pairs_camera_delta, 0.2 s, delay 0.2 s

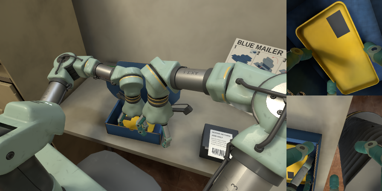R 50 130 609, 5 77 64, -58 54 -61, 77, tips 0 -46 146, 41 23 147, -40 23 147. L -31 126 762, 4 76 64, 28 -63 73, 87, tips 0 61 146, 38 -28 147, -38 -28 146. Base. Camera 615, -5 -77 -64

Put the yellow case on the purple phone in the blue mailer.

R: position x=+0 y=+0 z=+0 grip=-1 thumb thumb_x=+0 thumb_y=+0 thumb_z=+1 index index_x=+0 index_y=+0 index_z=+0 middle middle_x=+0 middle_y=+0 middle_z=+0 | L: position x=+0 y=+4 z=+3 grip=+7 thumb thumb_x=+0 thumb_y=+4 thumb_z=+0 index index_x=+3 index_y=-2 index_z=+0 middle middle_x=-3 middle_y=-2 middle_z=+0 | base forward=+0 left=+0 turn_left=+0.0
